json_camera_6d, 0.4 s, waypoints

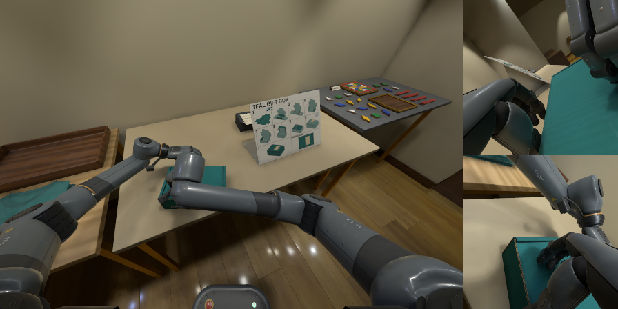R -183 140 571, 6 74 68, -72 -44 54, 69, tips 17 4 124, 27 89 125, 6 90 124, -16 90 121. L -169 49 719, 44 60 67, -87 48 14, 24, tips 17 -27 124, 25 -67 124, 6 -67 124, -14 -67 121. Base. Head 0 45. Camera 1380, 0 -71 -71
{"right": {"position": [-0.183, 0.140, 0.571], "rotation": [-0.690, 0.517, -0.507, -0.722, -0.438, 0.536], "gripper": 0.069, "thumb": [0.017, 0.004, 0.124], "index": [0.027, 0.089, 0.125], "middle": [0.006, 0.090, 0.124], "ring": [-0.016, 0.090, 0.121]}, "left": {"position": [-0.169, 0.049, 0.719], "rotation": [0.237, 0.644, -0.727, -0.867, 0.478, 0.141], "gripper": 0.024, "thumb": [0.017, -0.027, 0.124], "index": [0.025, -0.067, 0.124], "middle": [0.006, -0.067, 0.124], "ring": [-0.014, -0.067, 0.121]}, "base": [0.000, 0.000, 0.000], "head": [-0.001, 0.786]}

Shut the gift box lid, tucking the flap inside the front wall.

{"right": {"position": [-0.183, 0.143, 0.574], "rotation": [-0.690, 0.517, -0.507, -0.720, -0.414, 0.557], "gripper": 0.070, "thumb": [0.017, 0.004, 0.124], "index": [0.027, 0.089, 0.125], "middle": [0.006, 0.090, 0.125], "ring": [-0.016, 0.090, 0.121]}, "left": {"position": [-0.169, 0.049, 0.718], "rotation": [0.236, 0.644, -0.728, -0.867, 0.478, 0.141], "gripper": 0.023, "thumb": [0.017, -0.027, 0.124], "index": [0.025, -0.066, 0.124], "middle": [0.006, -0.067, 0.124], "ring": [-0.014, -0.068, 0.121]}, "base": [0.000, 0.000, 0.000], "head": [-0.001, 0.786]}
